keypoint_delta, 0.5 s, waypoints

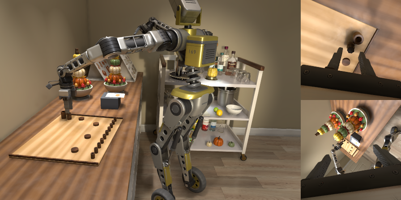R -76 125 1757, -45 65 -62, 65 71 28, 110. L -422 453 1069, 0 100 0, -3 0 100, 42. Base. Camera 520, 1 34 94, 100 -4 0

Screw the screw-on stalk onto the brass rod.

R500500500 L497542499 B500500500
